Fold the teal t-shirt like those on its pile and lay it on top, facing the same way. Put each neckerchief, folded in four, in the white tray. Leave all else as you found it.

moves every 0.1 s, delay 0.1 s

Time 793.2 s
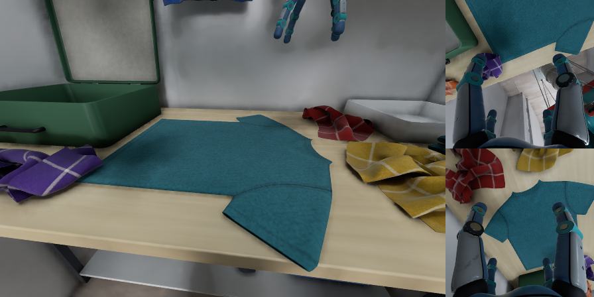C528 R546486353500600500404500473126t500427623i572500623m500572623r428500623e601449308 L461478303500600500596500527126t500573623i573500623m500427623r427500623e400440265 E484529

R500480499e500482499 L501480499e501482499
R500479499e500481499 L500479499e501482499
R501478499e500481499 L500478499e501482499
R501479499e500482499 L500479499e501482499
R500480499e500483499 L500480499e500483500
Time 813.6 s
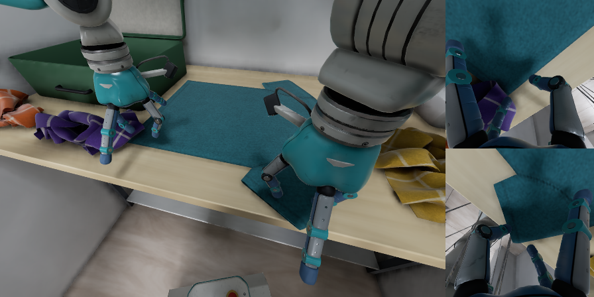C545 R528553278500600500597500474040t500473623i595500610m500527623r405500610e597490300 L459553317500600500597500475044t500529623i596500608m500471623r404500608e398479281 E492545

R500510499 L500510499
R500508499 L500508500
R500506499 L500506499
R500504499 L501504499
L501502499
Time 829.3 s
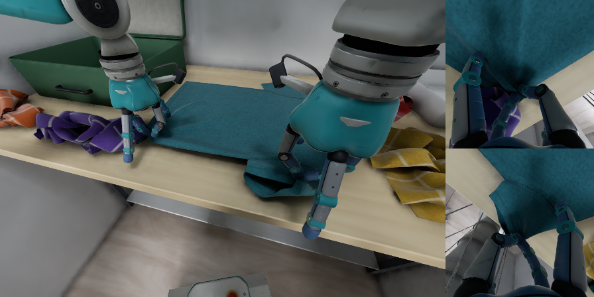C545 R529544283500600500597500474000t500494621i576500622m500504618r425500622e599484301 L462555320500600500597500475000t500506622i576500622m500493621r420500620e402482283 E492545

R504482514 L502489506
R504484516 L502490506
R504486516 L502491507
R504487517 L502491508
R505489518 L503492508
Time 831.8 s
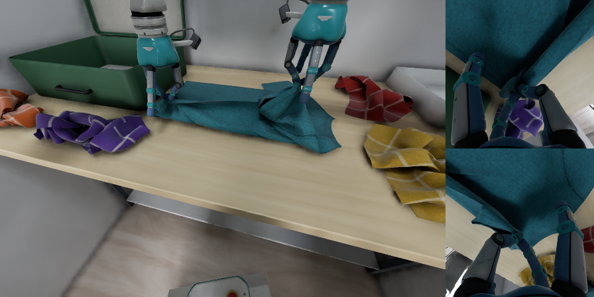C545 R543535337500600500597500474000t500494621i576500622m500504618r425500622e606472300 L468547344500600500597500475000t500506622i576500622m500493621r420500620e422478289 E492545

R505511517 L502503507
R504512517 L502504507
R504513515 L502505507
R504515513 L502506506
R504517511 L501507504501500501500
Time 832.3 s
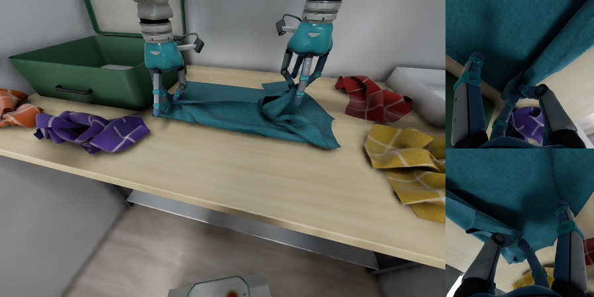C545 R546543346500600500597500474000t500494621i576500622m500504618r425500622e602476302 L470550348500600500597500475000t500506622i576500622m500493621r420500620e430480289 E492545

R503517508 L501507503
R501516506 L501507502
R501515505 L500507501
R501513502 L500505500
R501509501 L500503500
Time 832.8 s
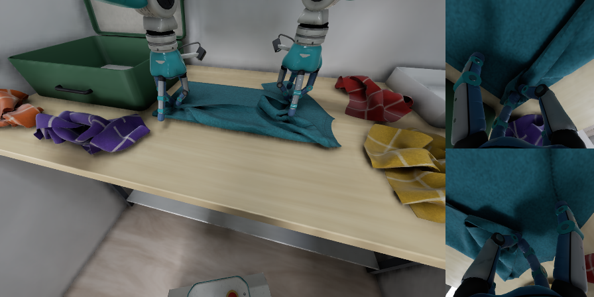C545 R547553351500600500597500474000t500494621i576500622m500504618r425500622e598481302 L470554350500600500597501475000t500506622i576500622m500493621r420500620e435482289 E492545

R501503500 L500501500
R500500499
hold
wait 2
R499499499 L500500499
R498501500 L499502500
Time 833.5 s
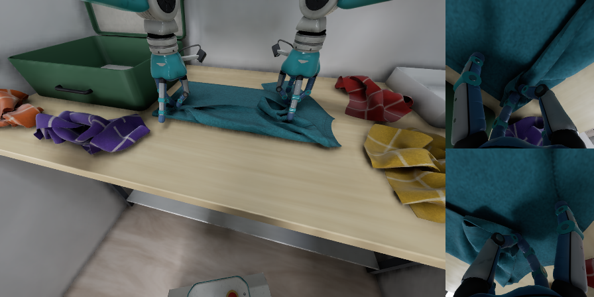C545 R547555351500600500597500474000t500494621i576500622m500504618r425500622e598482302 L470555350499600500597501475000t500506622i576500622m500493621r420500620e436483288 E492545

R498502500 L499502501
R498502500 L499501501
L500500500
hold
hold
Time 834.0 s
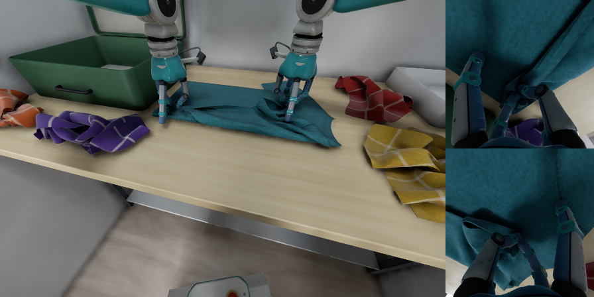C545 R546556351500600500597500474000t500494621i576500622m500504618r425500622e597483302 L470557351500600500597501475000t500506622i576500622m500493621r420500620e438484288 E492545

hold
Rt500520484i502500499m500478481r498500499 Lt500479483i502500499m500529475r498500499
Rt500504495i510500495m500495495r490500494 Lt500496494i509500495m500511490r491500494
Rt500484501i512500493m500517504r488500493 Lt500516501i514500492m500487501r486500490
Rt500478502i516500489m500525505r485500490 Lt500522502i516500490m500477503r489500492
Rt500476503i512500491m500527506r489500492 Lt500524503i513500491m500474504r494500495
Rt500487501i509500493m500515503r491500494 Lt500512501m500484502r497500497
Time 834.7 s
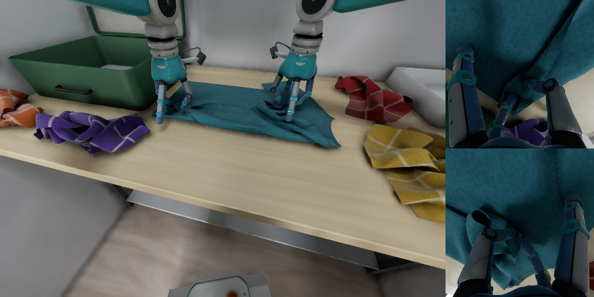C545 R546556351500600500597500474029t500478623i590500614m500520622r411500614e597483302 L470557351499600500597501475029t500523623i590500613m500480622r408500613e438484288 E492545

Rt500496500 Lt500504500m500494500r496500496
Rm500501500r496500497
Li501500499
hold
hold
R500494500 L500494500
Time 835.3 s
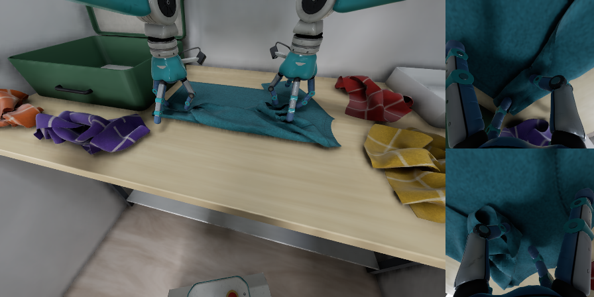C545 R546556351500600500597500474046t500470623i596500609m500529623r403500608e597483302 L470557351499600500597501475046t500530623i596500609m500470623r404500608e438484288 E492545

R500490501 L501489500
R501484502 L501484501
R501480502 L501480501
R501477501 L502476500
R500475499 L503475498
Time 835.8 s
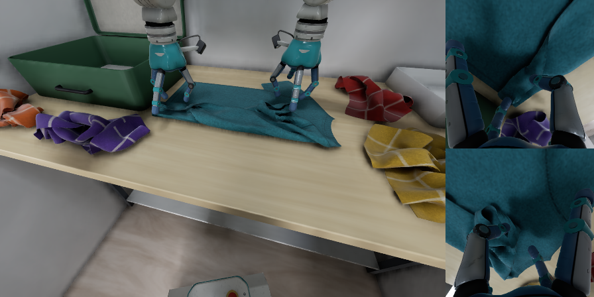C545 R547549352500600500597500474046t500470623i596500609m500529623r403500608e597480303 L470550352499600501597501475046t500530623i596500608m500470623r404500608e437481289 E492545

R501474497 L502474497
R501475496 L502474495
R501475494 L503474494
R502475492 L503475492
R503475490 L503475490
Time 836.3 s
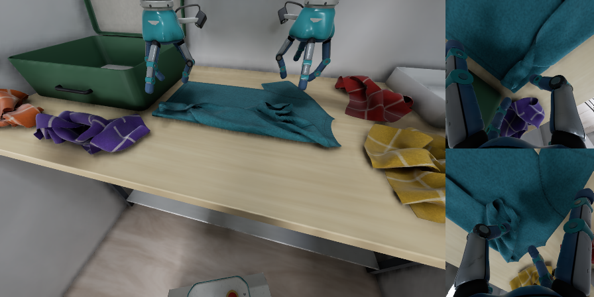C545 R547536351500600500597500474046t500470623i596500609m500529623r403500608e600473303 L472536350499600501597501475046t500530623i596500608m500470623r404500608e431473290 E492545

R502476489 L503475489
R502478488 L503477488
R502480488 L503480488
R501484489 L502484490
R500489491 L502489492
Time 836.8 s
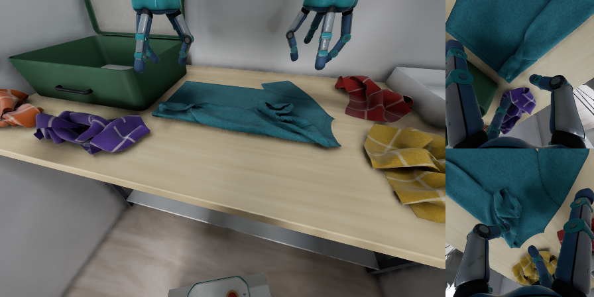C545 R548524345500600500597500474046t500470623i596500609m500529623r403500608e605467301 L473525344499600501597501475046t500530623i596500608m500470623r404500608e424466290 E492545

R501494495 L501494495499500499500
R501497498
L500499500500500500500
hold
Re500497500 L500498499
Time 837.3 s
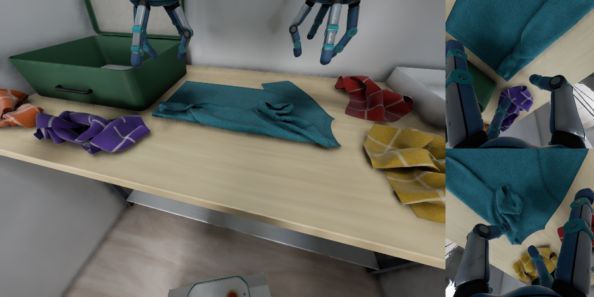C545 R548523343500600500597500474046t500470623i596500609m500529623r403500608e607466300 L473523343500600500597500475046t500530623i596500608m500470623r404500608e423465290 E492545

R499499498 L499498497 B501500499
R499498497 L499499496 B503500498
R499498496 L499499495 B504500496
R499499494 L499499493 B506500493
R499499491500499500500 L499498489500499500500 B508500492
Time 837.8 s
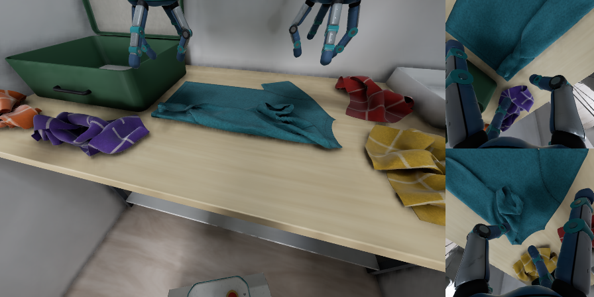C545 R548523342500600500597500474046t500470623i596500609m500529623r403500608e607465300 L473523341500600500597500475046t500530623i596500608m500470623r404500608e421465289 E492545

R498498490 L498499488 B509499491
R497498490500499500500 L497499487500499500500 B511499490
R496499489500498500500 L496499485500498500500 B512499490
R494499489500498500500 L494498484500498500500 B513498490
R493498488500498500500 L493498482500498500500 B514497489
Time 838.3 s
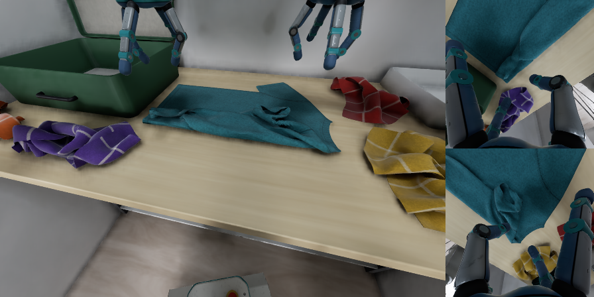C545 R546523337500600500597500477046t500470623i596500609m500529623r403500608e608465299 L471523334500600500597500477046t500530623i596500608m500470623r404500608e415464288 E492545

R492499488500498500500 L493498481500497500500 B515497491
R491499488500497500500 L492499480499497500500 B516496493
R490499487500496500500 L491499479499497500500 B516496492
R491498487500497500500 L491499479500497500500 B516495494
R490498487500497500500 L491498479500497500500 B516494495
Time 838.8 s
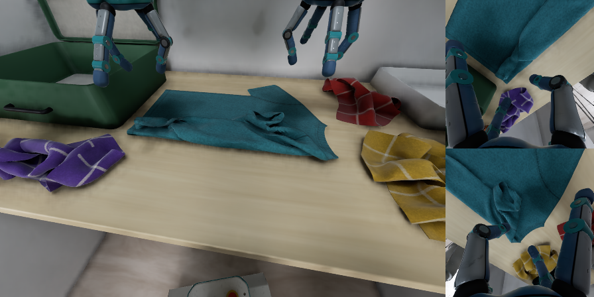C545 R541523331500600500598500482046t500470623i596500609m500529623r403500608e607465300 L466523324500600500598500482046t500530623i596500608m500470623r404500608e405464284 E492545

R490499488500497500500 L492499480500497500500 B515494497
R490499489500497500500 L491499480500496500500 B514493500
R490498488500497500500 L492499480500496500500 B514493500
R492498488500497500500 L494498481 B513492501
R493499490500497500500 L494498483499498500500 B511492502
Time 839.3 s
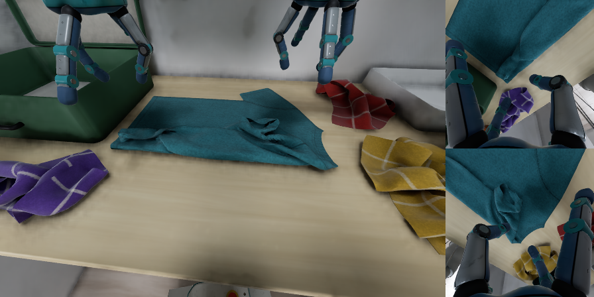C545 R536522325500600500599500488046t500470623i596500609m500529623r403500608e605465301 L462523313500600501599500489046t500530623i596500608m500470623r404500608e397464281 E492545

R494499490500497500500 L494498484499497500500 B509491502
R495498490 L496499486500498500500 B508491501
R497499492500499501500 L498499489 B506491501
R498499495 L498499491500499500500 B504491502
R498498495500499500500 L499498493 B503491501
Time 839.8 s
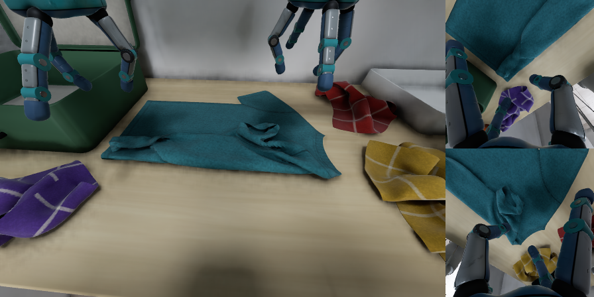C545 R533523320500600500600500492046t500470623i596500609m500529623r403500608e603466301 L459523306500600500600500492046t500530623i596500608m500470623r404500608e392463279 E492545

R499498496 L500498496 B502491501
hold
hold
R501499498
L501499499
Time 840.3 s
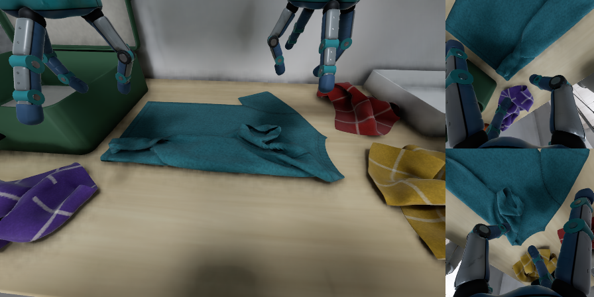C545 R533522319500600500600500493046t500470623i596500609m500529623r403500608e603466302 L459523305500600500600500492046t500530623i596500608m500470623r404500608e391463279 E492545

R501499499
R501499500500501500500 L501499500
hold
R500498499500500500500
hold
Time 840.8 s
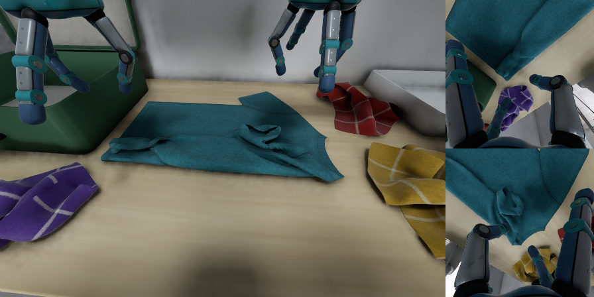C545 R533523319500600500600500492046t500470623i596500609m500529623r403500608e604466302 L459523305500600500600500492046t500530623i596500608m500470623r404500608e392463279 E492545

hold
R500499499500503500500t500505500m500495500 L499501499t500493500m500507500 B500500500
R500499499500506500500 L497503498500499500500t500488500m500511500
R499499500500510500500t500505500m500495500 L495506498t500488500m500512500
R498499499500512500500t500503499m500495499r501500501 L494507496500498500500t500496499m500506499
R498500499500514500500t500510496i498500501m500485494r503500502 L493508495t500488494i496500503m500518491r502500502
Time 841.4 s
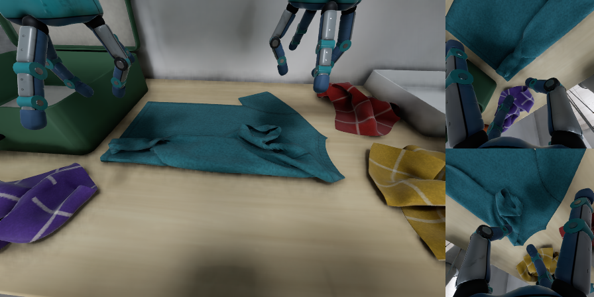C545 R533523319500600500599500483037t500475623i596500609m500525623r403500608e603466302 L458525305500600500600500493027t500520623i596500608m500479623r404500608e391464278 E492545

R499501500500516500500t500503499i500500499m500495498r501500500 L493510496500498500500t500497499i500500501m500504499r500500501
R499501500500517500500t500508498i498500501m500489496r502500501 L493511497500498500500t500490496i498500502m500513494r502500502
R498502499501516500500t500496502i502500498m500507503r498500498 L494510497500498500500t500487493i496500503m500518489r505500504
R498502499501516500500t500496502i501500500m500507503r499500499 L494511497500498500500t500502501i501500499m500498501r500500499
R499503500500516500500 L494511497500498500500t500510505i503500498m500488507
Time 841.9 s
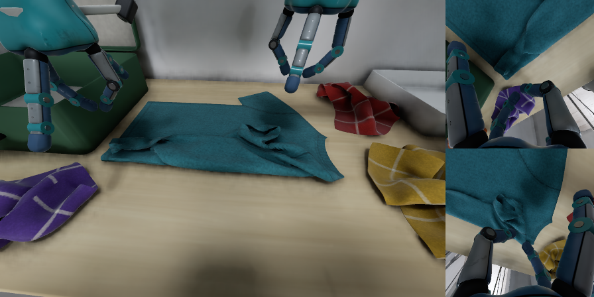C545 R532524320500600500589500455019t500482621i594500609m500515620r406500610e602467302 L455531303500600500600500497000t500507618i594500611m500495616r407500612e388467277 E492545

R499504500500516500500i501500500 L494511497500498500500r496500497
R499504499500517500500 L495511497501498500500t500505503
R499505499500517500500 L496511498501498500500
R499505499500516500500r499500500 L496511498500498500500i501500499r497500497
R499506500500516500500 L497511498500498500500
